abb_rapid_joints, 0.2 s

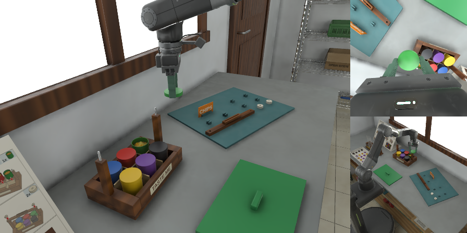R joints -5 52 56 0 73 -23, 699 -4 240, 0 0 -100, -47 88 0, 58. Torso joints 531. Base. Camera 299 574 526, 50 -72 -48, -84 -54 -5
MoveAbsJ [-5.5,51.5,55.6,-0.1,73.1,-22.5], vmax, fine, tool0;
g_MoveTo 58.4;
Set_torso [530.9];
Set_base [0.0,0.0,0.0];

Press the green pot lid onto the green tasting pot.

MoveAbsJ [-9.6,56.1,47.0,0.1,77.0,-28.3], vmax, fine, tool0;
g_MoveTo 48.4;
Set_base [0.0,-0.1,0.0];
